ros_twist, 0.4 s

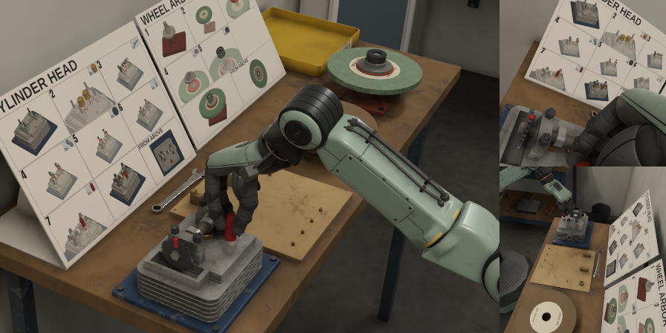R 581 180 137, -2 3 -100, 100 -3 -2, 8, tips 19 40 149, 31 67 150, 8 68 150, -14 52 67. Camera -163 904 918, 59 -60 -55, -69 -72 5

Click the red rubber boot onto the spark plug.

twist: {linear: {x: 0.000, y: 0.000, z: -0.006}, angular: {x: 0.00, y: 0.00, z: 0.00}}
gripper: {position: 0.000}
thumb: {thumb_x: 0.005, thumb_y: 0.025, thumb_z: -0.014}
index: {index_x: -0.002, index_y: -0.011, index_z: -0.006}
middle: {middle_x: 0.001, middle_y: -0.012, middle_z: -0.005}
ring: {ring_x: 0.000, ring_y: 0.000, ring_z: 0.003}
